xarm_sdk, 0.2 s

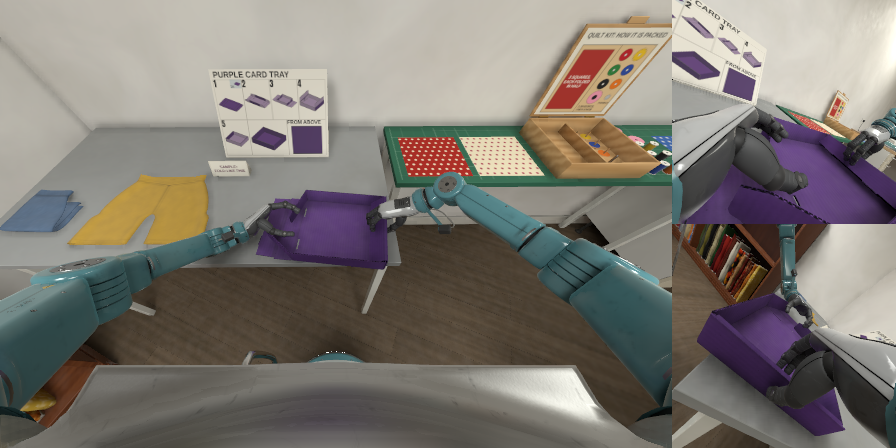R 501 -136 36, 3 20 -98, 11 97 20, 30, tips 15 25 124, 21 69 125, 4 70 126. L 518 131 47, -8 -96 -28, -97 13 -18, 62, tips 16 -9 124, 21 -85 126, 7 -87 125. Base. Head 0 55. Camera 123 0 600, 57 0 -82, 0 -100 0
right.set_servo_cartesian([501.2, -136.1, 36.5, 168.3, 0.3, 173.7])
right.set_gripper_position(264)
right.move_thumb(15.0, 24.7, 124.2)
right.move_index(21.3, 68.8, 125.2)
right.move_middle(4.0, 70.2, 125.6)
left.set_servo_cartesian([517.7, 130.9, 47.4, -146.8, -70.8, -129.3])
left.set_gripper_position(552)
left.move_thumb(15.6, -9.0, 124.5)
left.move_index(21.0, -85.3, 125.7)
left.move_middle(6.8, -87.3, 124.8)
base.move(0.0, 0.0, 0.0)
head.move(0.0, 55.1)

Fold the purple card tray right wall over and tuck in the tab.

right.set_servo_cartesian([501.0, -139.2, 31.3, 174.5, 0.0, 173.7])
right.set_gripper_position(108)
right.move_thumb(15.9, 31.4, 123.1)
right.move_index(21.2, 64.6, 124.5)
right.move_middle(4.0, 66.6, 124.9)
left.set_servo_cartesian([517.4, 131.1, 43.1, -149.6, -71.1, -126.8])
left.set_gripper_position(548)
left.move_thumb(15.4, -9.5, 124.6)
left.move_index(20.9, -84.8, 125.7)
left.move_middle(4.0, -86.0, 124.9)
base.move(0.1, 0.0, 0.0)
